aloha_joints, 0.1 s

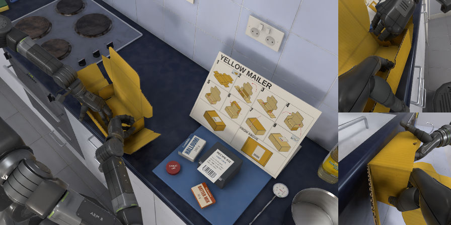R joints 24 60 -48 135 18 -41 -26, 423 -156 54, 84 -10 -54, 12 99 0, 0, tips 15 37 125, 23 49 125, 4 50 125, -12 49 120, -28 49 110. L joints 93 33 -111 114 77 -33 31, 362 -7 21, -20 -10 -98, -52 86 2, 96, tips 15 13 123, 21 -106 124, 5 -106 125, -13 -107 122, -28 -105 102. Torso joints 345. Base. Camera -33 -742 1108, 46 39 -80, 66 -75 1
[1.616, 0.579, -1.942, 1.983, 1.344, -0.582, 0.536, 1.00, 0.015, 0.013, 0.123, 0.021, -0.106, 0.124, 0.005, -0.106, 0.125, -0.013, -0.107, 0.122, -0.028, -0.105, 0.102, 0.427, 1.040, -0.834, 2.353, 0.312, -0.712, -0.445, 0.00, 0.015, 0.037, 0.125, 0.023, 0.049, 0.125, 0.004, 0.050, 0.125, -0.012, 0.049, 0.120, -0.028, 0.049, 0.110, 0.345, 0.000, 0.000, 0.000]

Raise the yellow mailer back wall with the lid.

[1.610, 0.552, -1.956, 1.949, 1.420, -0.601, 0.474, 1.00, 0.015, 0.012, 0.123, 0.021, -0.106, 0.124, 0.004, -0.110, 0.126, -0.013, -0.106, 0.121, -0.028, -0.105, 0.102, 0.431, 1.040, -0.838, 2.350, 0.325, -0.714, -0.445, 0.01, 0.017, 0.065, 0.112, 0.019, 0.033, 0.118, 0.004, 0.047, 0.123, -0.012, 0.047, 0.119, -0.028, 0.049, 0.110, 0.345, 0.000, 0.000, 0.000]
